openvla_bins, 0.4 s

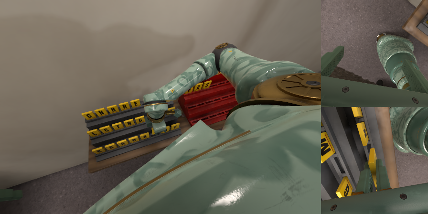R -17 104 560, 0 56 83, 32 78 -53, 8. L -427 263 287, 0 56 83, 79 -51 34, 110. Base. Head -38 56. Camera 1454, 0 -56 -83

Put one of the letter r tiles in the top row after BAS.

179 90 127 128 128 128 0 128 128 128 128 128 128 255 128 128 128 128 128
